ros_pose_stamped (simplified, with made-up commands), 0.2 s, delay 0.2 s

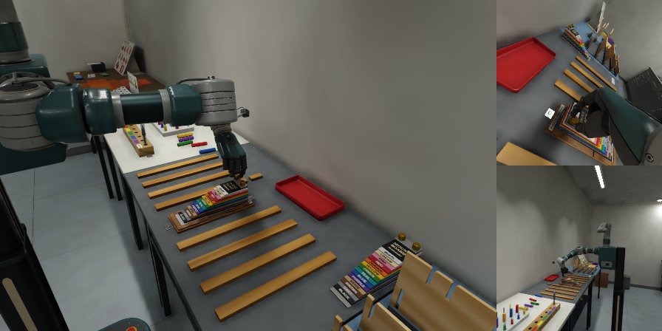R 545 -57 101, 0 -1 -100, -2 -100 1, 0, tips 5 38 125, 27 56 125, 7 45 70, -10 42 61, -22 41 56. Base. Camera 119 -808 598, 47 74 -47, 85 -53 0
pose: {position: {x: 0.5449, y: -0.0575, z: 0.1013}, orientation: {x: 1.000, y: -0.008, z: -0.002, w: 0.004}}
gripper: {position: 0.0000}
thumb: {thumb_x: 0.0050, thumb_y: 0.0382, thumb_z: 0.1245}
index: {index_x: 0.0269, index_y: 0.0559, index_z: 0.1253}
middle: {middle_x: 0.0068, middle_y: 0.0446, middle_z: 0.0697}
ring: {ring_x: -0.0101, ring_y: 0.0422, ring_z: 0.0612}
little: {little_x: -0.0215, little_y: 0.0410, little_z: 0.0556}
base: {forward: 0.0000, left: 0.0000, turn_left: 0.000}

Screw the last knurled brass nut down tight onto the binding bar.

pose: {position: {x: 0.5451, y: -0.0576, z: 0.1014}, orientation: {x: 1.000, y: -0.008, z: -0.002, w: 0.004}}
thumb: {thumb_x: 0.0126, thumb_y: 0.0410, thumb_z: 0.1241}
index: {index_x: 0.0219, index_y: 0.0520, index_z: 0.1238}
middle: {middle_x: 0.0068, middle_y: 0.0446, middle_z: 0.0688}
ring: {ring_x: -0.0102, ring_y: 0.0421, ring_z: 0.0613}
little: {little_x: -0.0218, little_y: 0.0410, little_z: 0.0549}
base: {forward: 0.0000, left: 0.0001, turn_left: 0.000}
